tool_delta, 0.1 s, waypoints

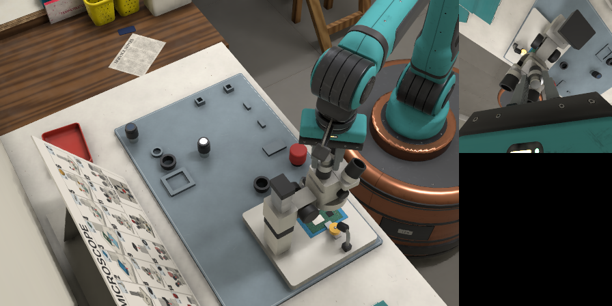R 163 932 665, -1 100 -1, -99 -1 14, 28. Camera 1183, -1 80 59, 100 2 0

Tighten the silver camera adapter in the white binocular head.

R500500502501500499472
